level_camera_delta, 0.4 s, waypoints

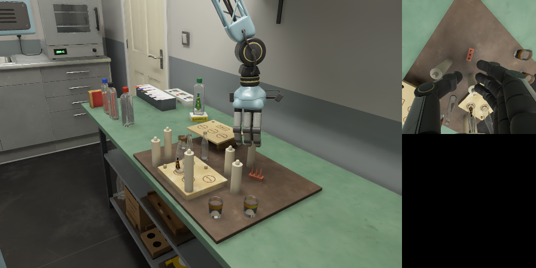R 172 387 864, 8 99 -7, -32 -4 -95, 28, tips 0 -26 176, 30 25 178, 0 24 178, -30 25 178. Base. Camera 550, 1 40 92, 100 -2 0

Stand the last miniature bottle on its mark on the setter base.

R422472543490456483499t500500500i500501500m500500500r500500500 B500500500
